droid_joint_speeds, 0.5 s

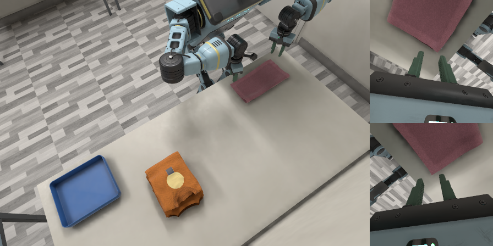R joints 138 45 -100 136 -86 81 23, 376 -152 79, 7 3 -100, 92 -39 5, 34. L joints 136 41 -97 134 92 -82 21, 385 132 78, 9 -4 -99, -94 -33 -7, 34. Torso joints 306. Base. Camera 861 -688 999, -39 18 -90, 54 84 -7

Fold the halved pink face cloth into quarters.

[-0.19, -0.20, 0.22, -0.31, 0.05, 0.19, 0.30, 0.60, 0.01, 0.02, 0.01, -0.02, 0.04, 0.00, 0.32, 0.59, -0.006, 0.000, 0.000, 0.000]
